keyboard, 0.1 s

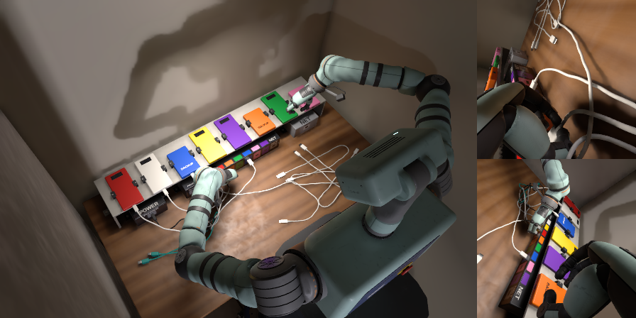R 226 1030 858, -3 100 9, -94 0 -33, 10, tips 15 24 90, 14 55 91, 5 37 63. L -14 1246 704, -17 95 26, -83 0 -56, 2, tips 16 -26 91, 16 -46 92, 5 -36 62. Base. Camera 2074, 2 84 54, 100 -2 0

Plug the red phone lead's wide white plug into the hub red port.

R> x1 L> a1 w1 x1 thumb 1 -7 -4 index 1 6 -5 middle 0 0 -1
